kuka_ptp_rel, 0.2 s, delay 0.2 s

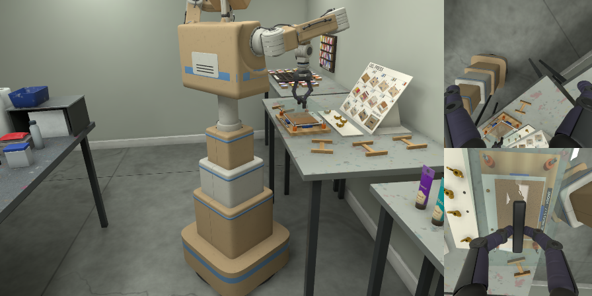R joints 105 25 -111 116 -71 5 35, 336 -188 964, 0 0 -100, -82 57 0, 12, tips 0 -14 145, 0 15 146. L joints 142 44 -140 90 -81 34 -46, 391 429 1129, 0 0 -100, 98 18 0, 126, tips 0 101 127, 0 -103 129. Torso joints 560. Base. Camera -983 -1182 1412, 57 72 -40, 77 -64 -6

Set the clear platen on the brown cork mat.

R: PTP_REL {A1 -0.14, A2 0.08, A3 -0.09, A4 -0.09, A5 0.06, A6 -0.15, A7 -0.18}
R: GRIP(0.3)
